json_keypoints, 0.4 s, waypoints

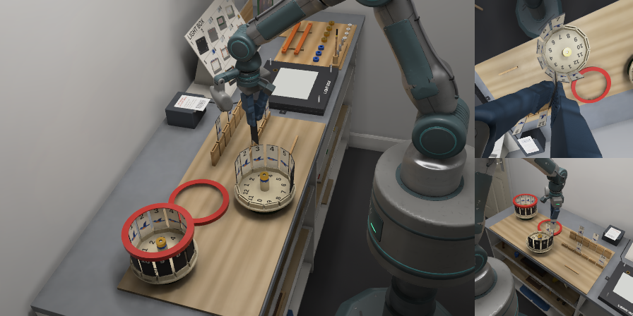R 498 -185 262, -3 1 -100, 83 56 -2, 2. Base. Camera 455 1032 1175, 6 -75 -65, -100 -2 -7
{"arm": {"points": [501.0, -186.0, 381.9, 488.5, -190.7, 262.1, 506.6, -178.6, 261.8]}, "base": [0.0, 0.0, 0.000]}

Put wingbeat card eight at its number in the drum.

{"arm": {"points": [462.8, -104.9, 378.1, 454.8, -117.6, 258.6, 456.5, -97.7, 258.0]}, "base": [0.0, -0.1, 0.000]}
